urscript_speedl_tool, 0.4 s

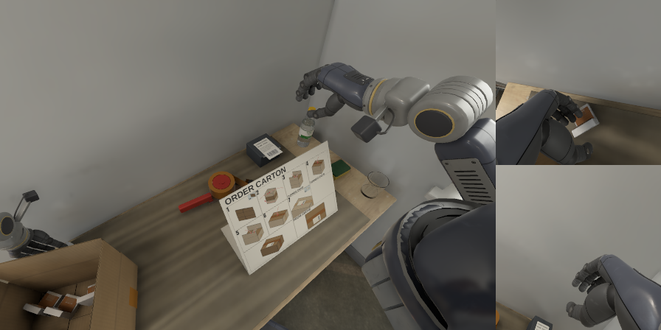R 129 280 406, -33 82 47, -47 -57 67, 25, tips 15 26 124, 21 67 126, 4 66 125, -13 67 121, -27 69 109. L -604 701 252, 38 92 4, 91 -37 -19, 44, tips 15 -17 124, 21 -76 125, 4 -76 125, -13 -77 122, -27 -78 109. Base. Head -20 50. Camera 798, 0 77 64, 100 0 0

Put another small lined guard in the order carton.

speedl(in_tool([0.000, 0.000, 0.000, 0.00, 0.00, 0.00]), a=5) # right
rq_move(188) # right
set_thumb([0.000, 0.000, 0.000]) # right
set_index([0.000, 0.000, 0.000]) # right
set_middle([0.000, 0.000, 0.000]) # right
set_ring([0.000, 0.000, 0.000]) # right
set_little([0.000, 0.000, 0.000]) # right
speedl(in_tool([-0.014, -0.037, 0.088, -0.01, 0.01, -0.03]), a=5) # left
rq_move(139) # left
set_thumb([0.000, 0.000, 0.000]) # left
set_index([0.000, 0.000, 0.000]) # left
set_middle([0.000, 0.000, 0.000]) # left
set_ring([0.000, 0.000, 0.000]) # left
set_little([0.000, 0.000, 0.000]) # left
set_base([0.000, 0.000, 0.000])
set_head([0.00, 0.00])
